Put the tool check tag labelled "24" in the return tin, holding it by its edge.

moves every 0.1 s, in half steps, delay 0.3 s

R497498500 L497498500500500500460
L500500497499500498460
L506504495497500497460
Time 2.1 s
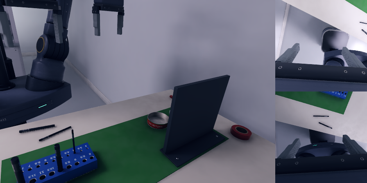C525 R436522360500600500442500419110e365465392 L472520423500600500442500419110e415464476

L519510489494502492500
L533516483488504489460
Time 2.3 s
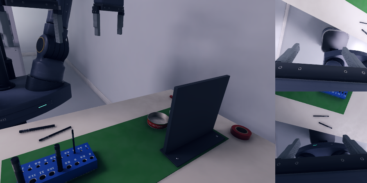C525 R436522360500600500442500419110e365465392 L472520422500600500442500419110e415464475

L546522474484506484460
L560528465482508481464
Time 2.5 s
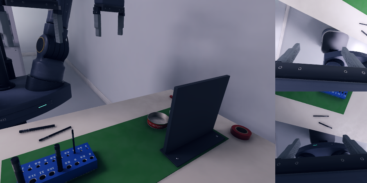C525 R436522360500600500442500419110e365465392 L475522421503600497441499419094e415464475

L569532460479508478500
L571534461477508475500
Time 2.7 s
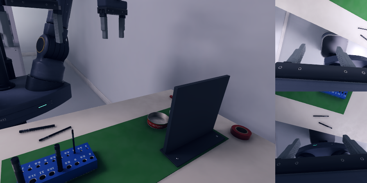C525 R436522360500600500442500419110e365465392 L478523420506600493440498420072e415464475

L573534459474508475500
L572532458475508477500
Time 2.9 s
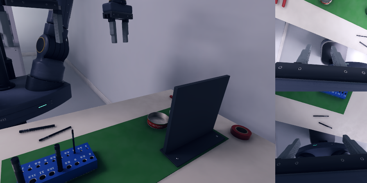C525 R436522360500600500442500419110e365465392 L486527415513598486438497422044e417464474

L572532455477508475500
L571530453475508474500
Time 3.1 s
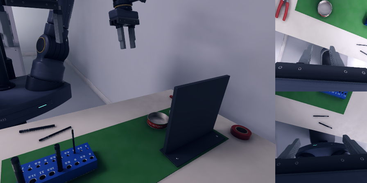C525 R436522360500600500442500419110e365465392 L494531411521595477435496424043e419464472

L571530453474508475500
L569532455475510477500
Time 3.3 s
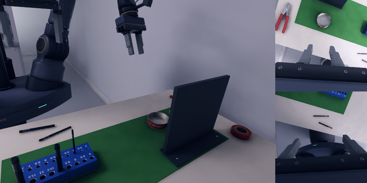C525 R436522360500600500442500419110e365465392 L503535406528590467432494427043e423464470

L569532452475510474500
L570530449475508474500
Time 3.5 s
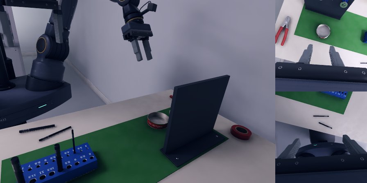C525 R436522360500600500442500419110e365465392 L511539401535584458429494429043e427464467

L568530448475508474500
L565528447475508477500
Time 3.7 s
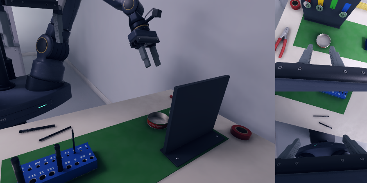C525 R436522360500600500442500419110e365465392 L518542396540577450426494433043e433466465

L563528447475508477500
L558526448477508475500
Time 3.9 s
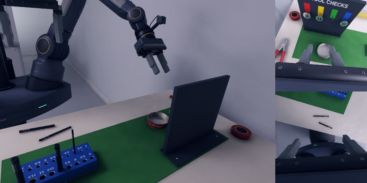C525 R436522360500600500442500419110e365465392 L526546391545568442424495436043e440469463

L548520452479506478500
L536512459480506483500
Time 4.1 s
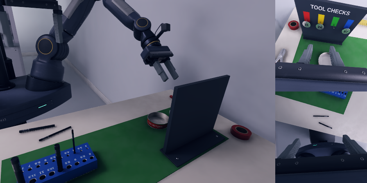C525 R436522360500600500442500419110e365465392 L534550385548558435421496438043e449475465

L524506467486504486500
L514502480491502492500
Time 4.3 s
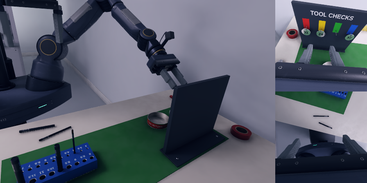C525 R437522360500600500442500419110e365465392 L540553380551549429419498441043e460485470

L505500488
L499500496499500498500
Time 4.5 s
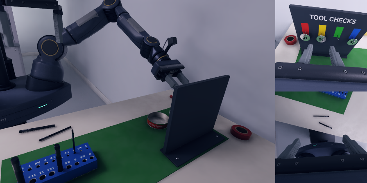C525 R436522360500600500442500419110e364465392 L544555376552541425418499443043e468496475

hold
hold
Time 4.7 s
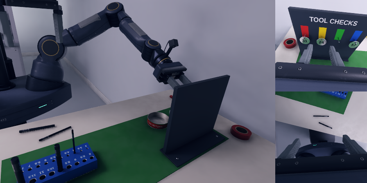C525 R436522360500600500442500419110e364465392 L546555374552538424418499443043e471502476

R497500500
hold
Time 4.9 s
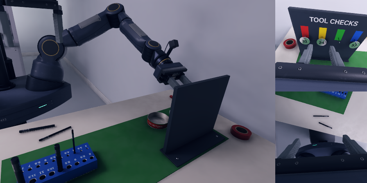C525 R436522360500600500442500419110e364465392 L546555373553538424418500443043e471503476

hold
L496496498
L494494500
hold
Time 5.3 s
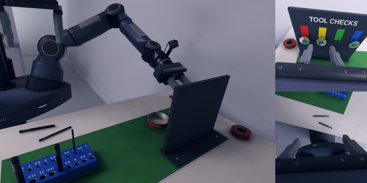C525 R436522360500600500442500419110e364465392 L546555373553538424418500443043e472503477

L497498500
hold
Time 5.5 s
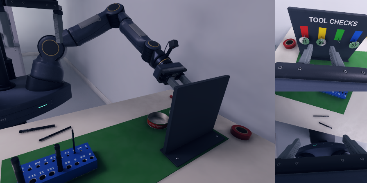C525 R436522360500600500442500419110e364465392 L545555373553538424418500443043e471503476

L499498498
L500500494
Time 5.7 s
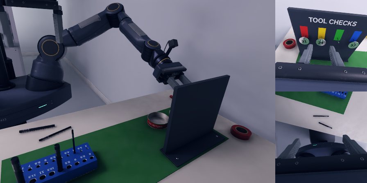C525 R436522360500600500442500419110e364465392 L545555373553538424418500443043e471503477

L505504488
L512510477499500498500
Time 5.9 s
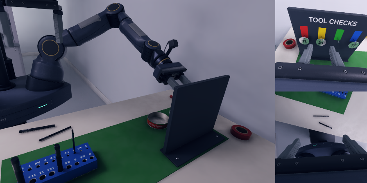C525 R436522360500600500442500419110e364465392 L545555373553538424418500443043e471503477

L518512472
L518512472
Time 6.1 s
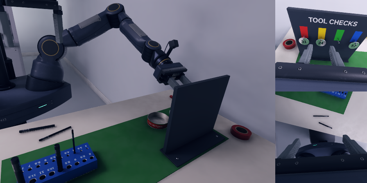C525 R436522360500600500442500419110e364465392 L546555372553538424418500443043e472503476

L513508476
L509506482
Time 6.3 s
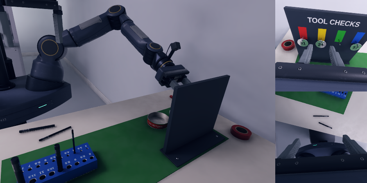C525 R436522360500600500442500419110e364465392 L548557370553537423418500443043e473505474

L505502488
L502502493
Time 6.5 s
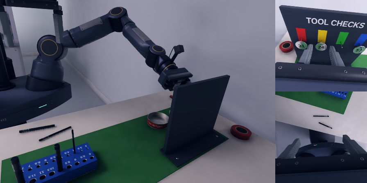C525 R436522360500600500442500419110e364465392 L550558367553537424418500443043e476507471

L500500494
hold
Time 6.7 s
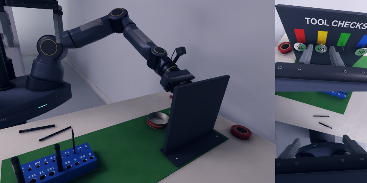C525 R436522360500600500442500419110e364465392 L551559365553537424418500443043e477508469

hold
L497498500500500500460
